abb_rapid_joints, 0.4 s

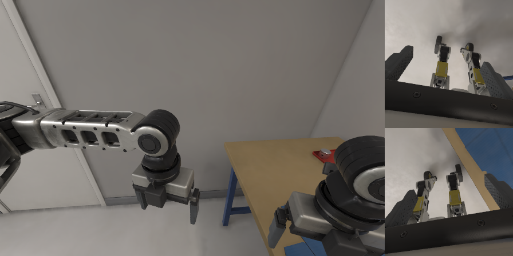R joints 89 47 -86 132 91 -93 84, 315 -143 207, 0 0 -100, 0 -100 0, 110. L joints 87 46 -85 131 91 -94 85, 315 138 207, 0 0 -100, 0 -100 0, 110. Torso joints 471. Base. Head 16 30. Camera 126 25 549, 83 24 -51, 28 -96 0
T_ROB_R: MoveAbsJ [88.5,47.3,-86.0,131.6,91.1,-92.6,84.0], vmax, fine, tool0;
T_ROB_R: g_MoveTo 110.0;
T_ROB_L: MoveAbsJ [87.3,46.1,-84.7,131.2,90.9,-93.5,84.9], vmax, fine, tool0;
T_ROB_L: g_MoveTo 110.0;
Set_torso [471.5];
Set_base [0.0,0.0,0.0];
Set_head [16.2,30.4];

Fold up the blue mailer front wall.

T_ROB_R: MoveAbsJ [88.6,47.4,-85.9,131.9,91.2,-92.7,84.2], vmax, fine, tool0;
T_ROB_L: MoveAbsJ [87.4,46.2,-84.7,131.5,91.0,-93.6,85.3], vmax, fine, tool0;
Set_base [99.3,0.1,0.1];
